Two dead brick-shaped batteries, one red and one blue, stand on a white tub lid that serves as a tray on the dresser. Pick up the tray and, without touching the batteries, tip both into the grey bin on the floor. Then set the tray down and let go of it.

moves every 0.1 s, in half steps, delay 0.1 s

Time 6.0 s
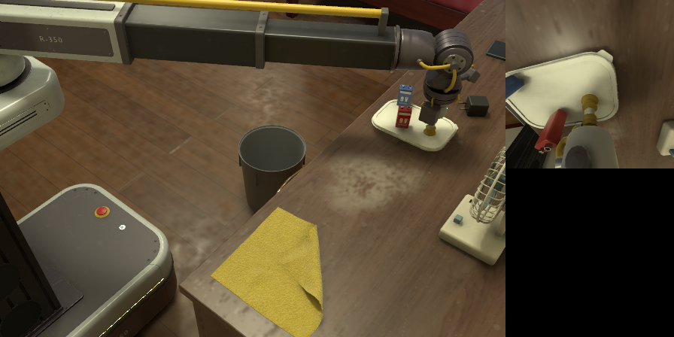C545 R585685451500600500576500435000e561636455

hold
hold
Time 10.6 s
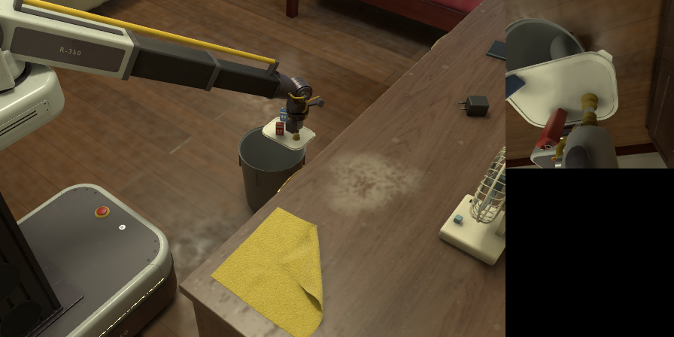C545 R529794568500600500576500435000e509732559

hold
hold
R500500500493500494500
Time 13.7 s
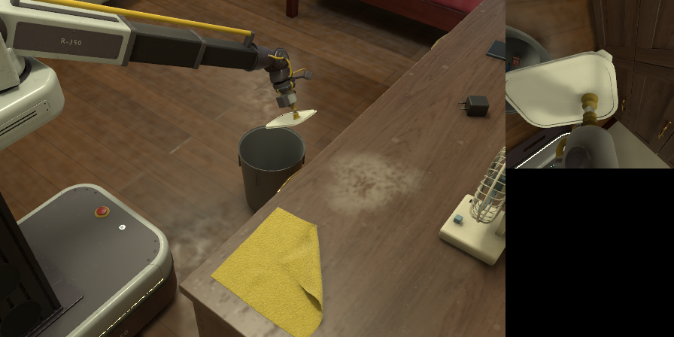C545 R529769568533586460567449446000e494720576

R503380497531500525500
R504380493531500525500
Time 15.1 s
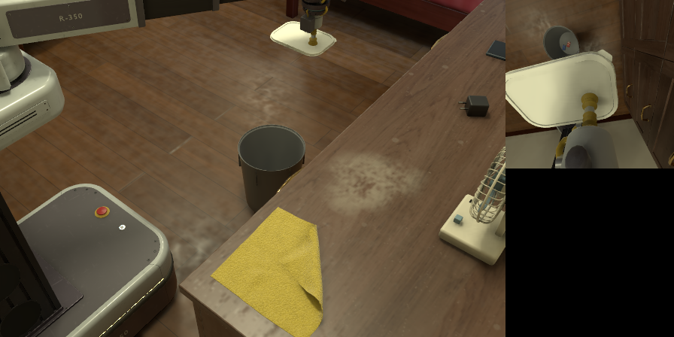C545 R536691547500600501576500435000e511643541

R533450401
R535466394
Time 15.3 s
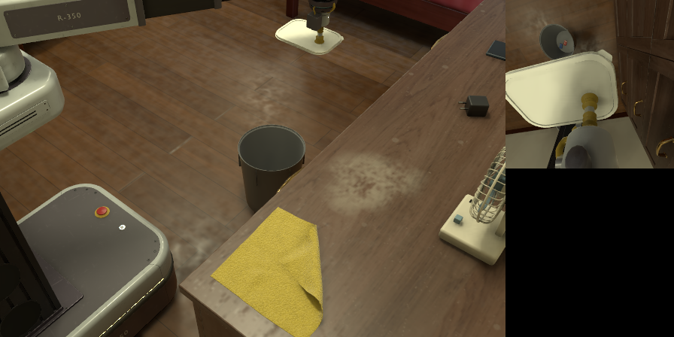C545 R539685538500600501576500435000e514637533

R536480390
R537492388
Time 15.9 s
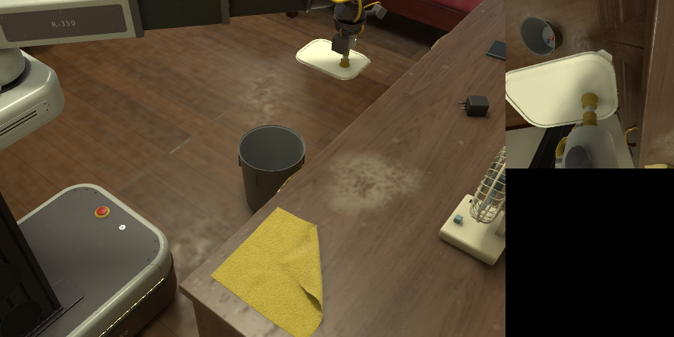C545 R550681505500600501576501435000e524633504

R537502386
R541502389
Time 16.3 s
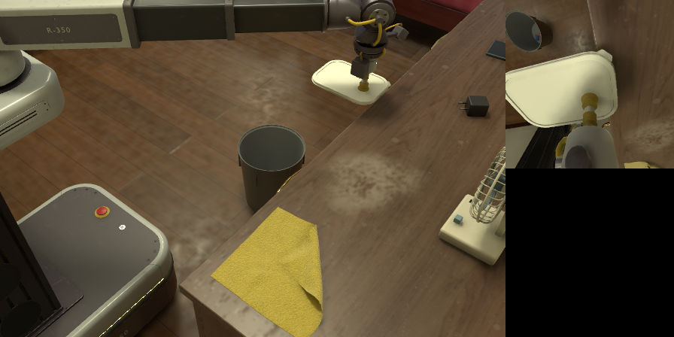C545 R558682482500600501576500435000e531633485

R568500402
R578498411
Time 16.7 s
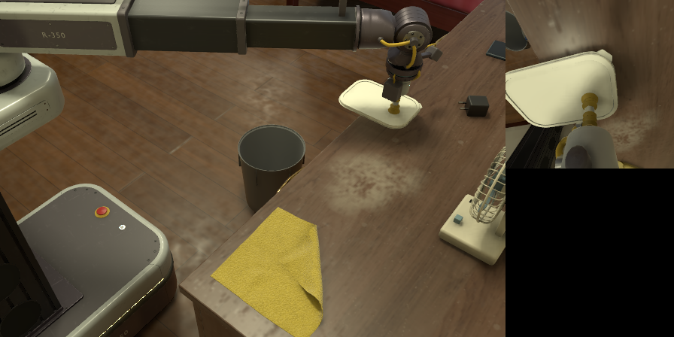C545 R571682463500600501576501435000e545634468

R576514434
R554528455
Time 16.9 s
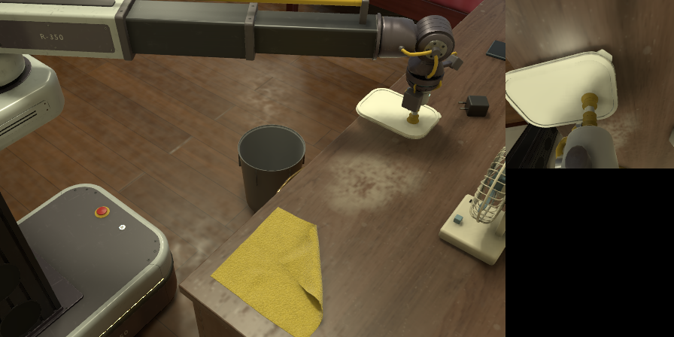C545 R580682456500600501576500435000e553634461

R530538475
R510536492
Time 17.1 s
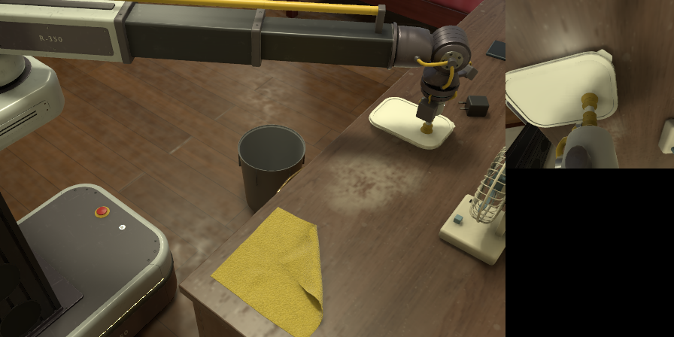C545 R585686452500600501576500435000e559636456

R502524499
hold
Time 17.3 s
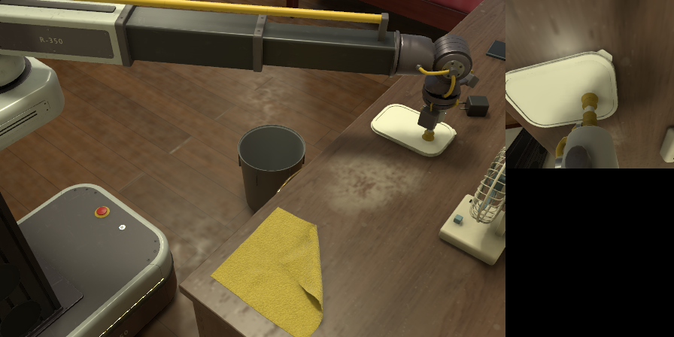C545 R585689451500600500576500435000e561639455

hold
hold
R500502500500500500530
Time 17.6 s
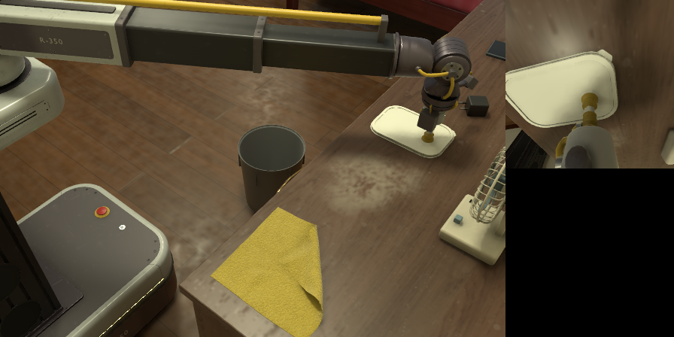C545 R585689451500600500576500435000e561640455

hold
hold
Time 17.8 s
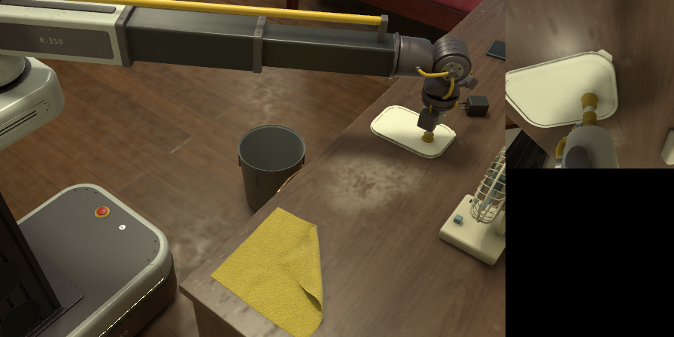C545 R585689451500600500576500435000e561641455

hold
hold
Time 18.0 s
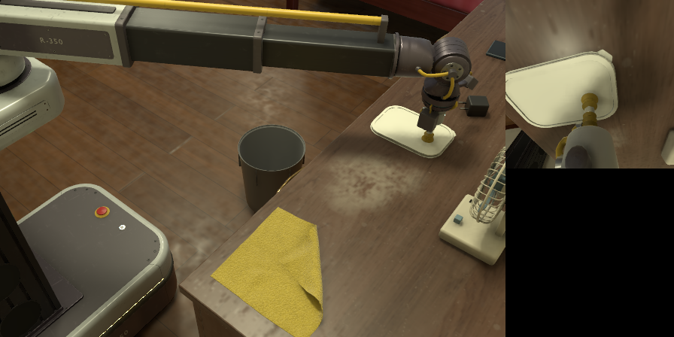C545 R585690451500600500576500435040e561641455

hold
R500494500
R500482500
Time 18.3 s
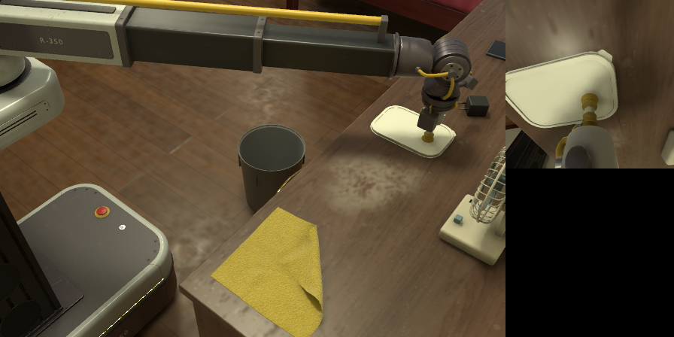C545 R585690451500600500576500435040e561641455

R500460500
R500432500
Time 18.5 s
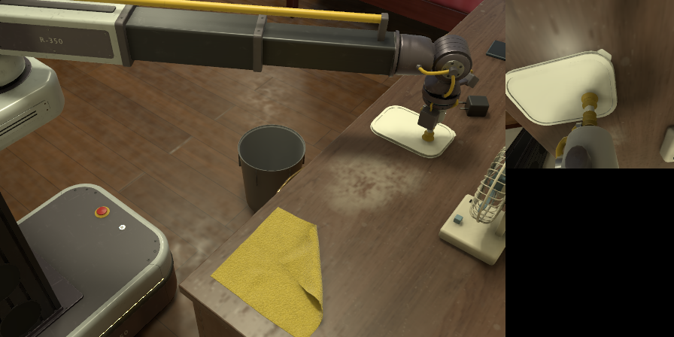C545 R585688451500600500576500435040e561639455

R500412500
R500404500
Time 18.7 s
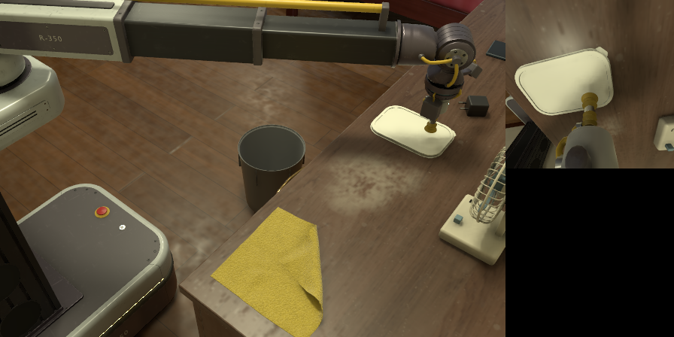C545 R585680451500600500576500435040e561634455

R500418500
R500442500
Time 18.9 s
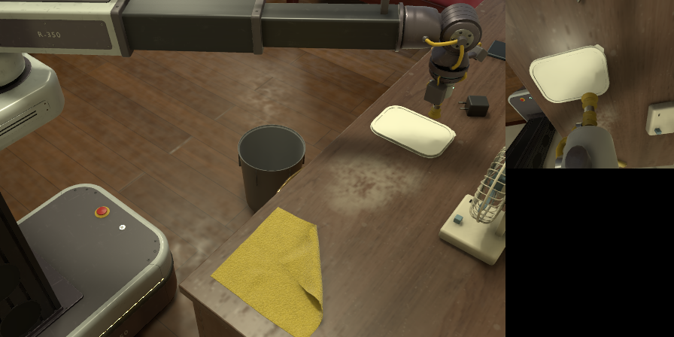C545 R585671451500600500576500435040e561626455

R500468500
R500486500
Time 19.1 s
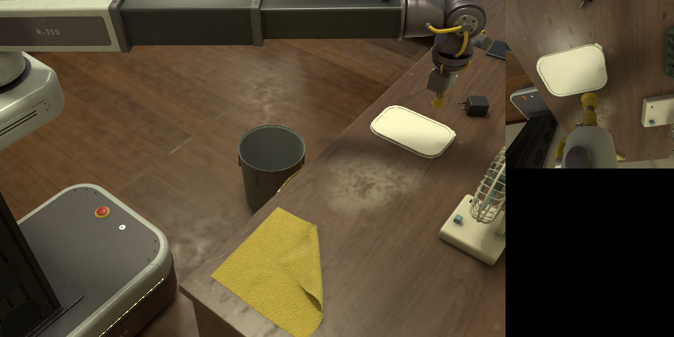C545 R585666451500600500576500435040e561620455

hold
hold
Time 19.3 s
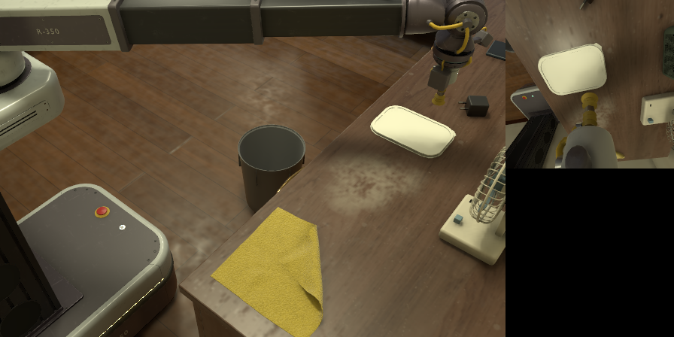C545 R585665451500600500576500435040e561618455

hold
hold
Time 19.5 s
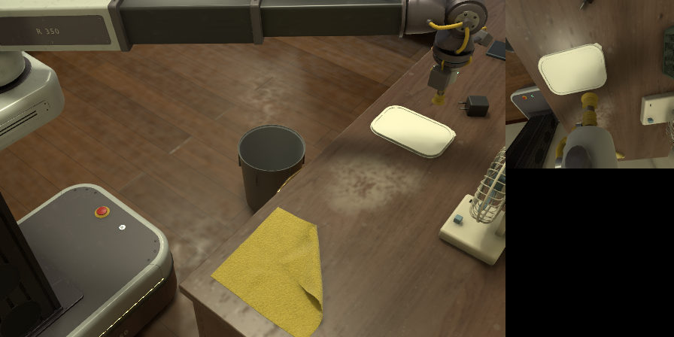C545 R585665451500600500576500435040e561618455

hold
hold
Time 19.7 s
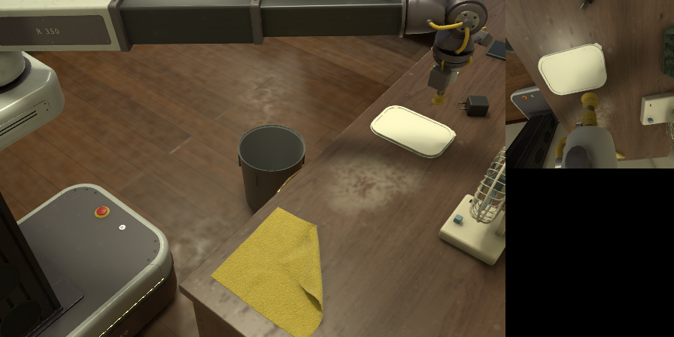C545 R585665451500600500576500435040e561618455

hold
hold
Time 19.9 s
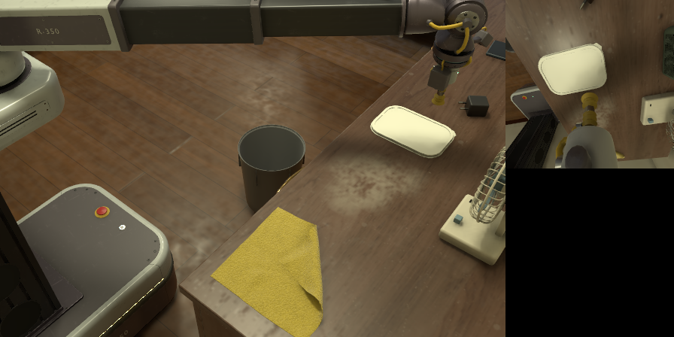C545 R585665451500600500576500435040e561618455

hold
hold
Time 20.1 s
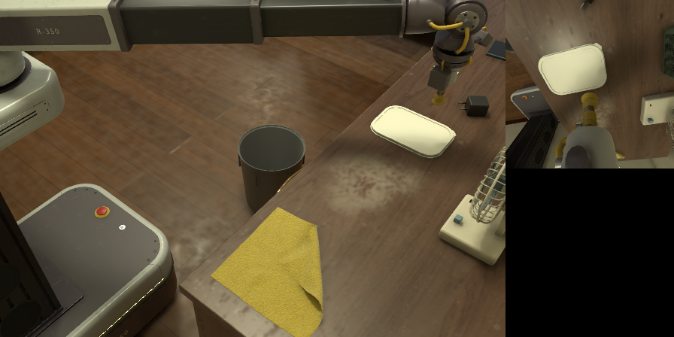C545 R585665451500600500576500435040e561618455

done
